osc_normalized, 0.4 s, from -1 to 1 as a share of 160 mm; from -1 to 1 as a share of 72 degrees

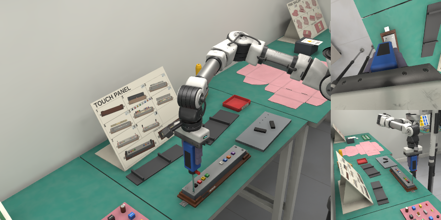R 495 468 197, -1 0 -100, 100 -5 -1, 42. Base. Camera -88 1146 919, 61 -60 -52, -73 -69 -6

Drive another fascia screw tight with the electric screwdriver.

[0.000, 0.000, 0.000, 0.000, 0.000, 0.000, 0.42, 0.000, 0.000, 0.000]
